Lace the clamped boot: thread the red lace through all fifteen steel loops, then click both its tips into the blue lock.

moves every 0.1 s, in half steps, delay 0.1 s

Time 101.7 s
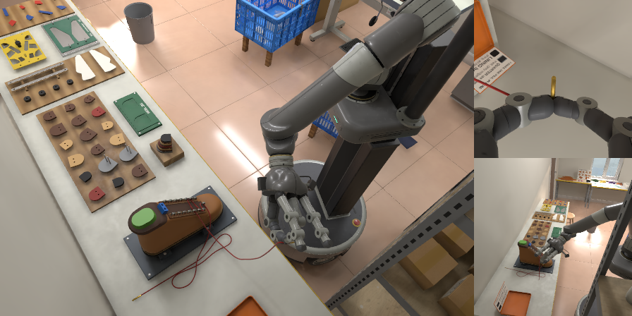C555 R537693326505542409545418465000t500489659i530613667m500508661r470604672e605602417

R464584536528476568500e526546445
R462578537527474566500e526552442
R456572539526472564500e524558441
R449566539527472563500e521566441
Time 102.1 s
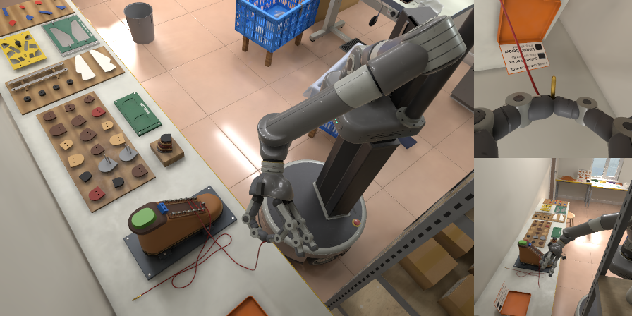C555 R529712334495559419585460466000t500489659i530613667m500508661r470604671e610612405

R442558539531468561500e517570443
R435552540532466560500e512576446
R429544542533466557500e506578451
R427536541536464555500e501582454
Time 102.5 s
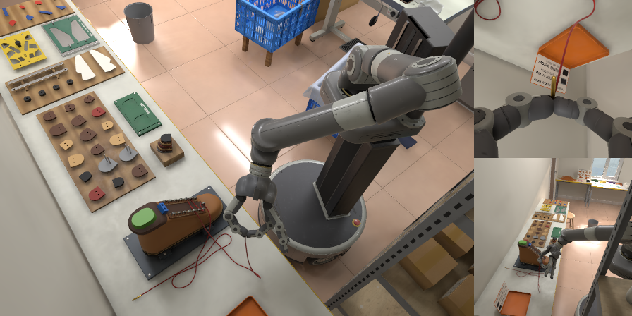C555 R518724342485569429598505483000t500489659i530613667m500508661r470605671e613627392

R419528541538462554500e494584458
R415524542539462551500e486586464
R412522544539464548500e482586469
R416518543536468543500e476582475
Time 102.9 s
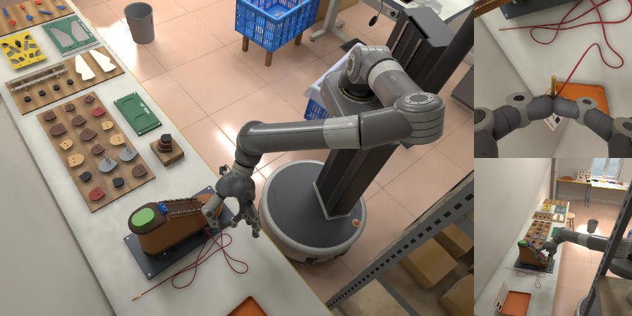C555 R498732353471578445584548524000t500489659i530613667m500508661r470605671e611646383

R427516546524478532500e468564485
R441518549512488518500
R454518547
R464518540
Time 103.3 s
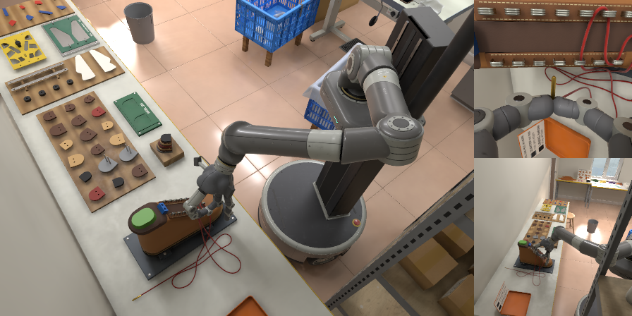C555 R481737363461580454564559548000t500489659i530613667m500508661r470605671e603659379

R472518530
R478518522
R489510512
hold
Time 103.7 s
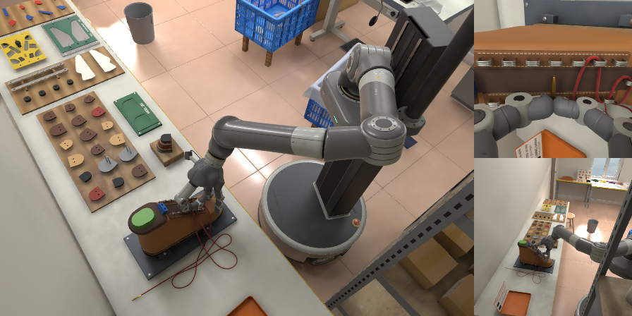C555 R475740370460580454564560548000t500489658i530613667m500509661r470605671e595661381

hold
hold
hold
hold
